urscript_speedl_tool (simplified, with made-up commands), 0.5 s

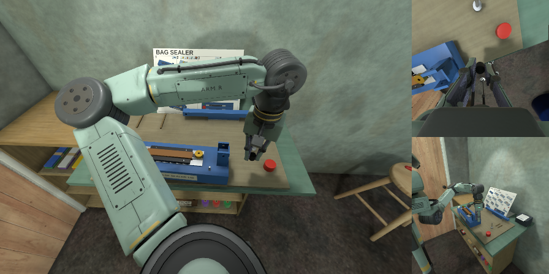R 143 380 292, 1 100 0, 90 -1 -44, 17. Base. Camera 520, 0 73 69, 100 0 0

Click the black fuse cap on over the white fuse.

speedl(in_tool([-0.111, -0.183, -0.047, 0.00, 0.00, 0.00]), a=5)
rq_move(238)
set_base([0.000, 0.000, 0.000])
